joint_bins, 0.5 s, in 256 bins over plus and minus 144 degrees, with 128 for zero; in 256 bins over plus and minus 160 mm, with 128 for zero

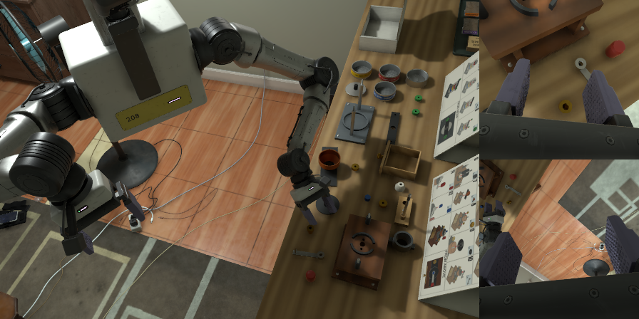R joints 110 40 -78 97 -75 97 60, 522 -168 587, 18 19 -96, 4 -98 -18, 94. L joints 5 54 -41 121 -6 -59 -110, 450 310 115, 78 8 -62, 10 -100 0, 60. Torso joints 432. Camera 981 -41 1202, -60 17 -78, 42 90 -14

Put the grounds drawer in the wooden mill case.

128 128 128 128 128 128 128 255 126 126 125 127 124 130 128 135 128
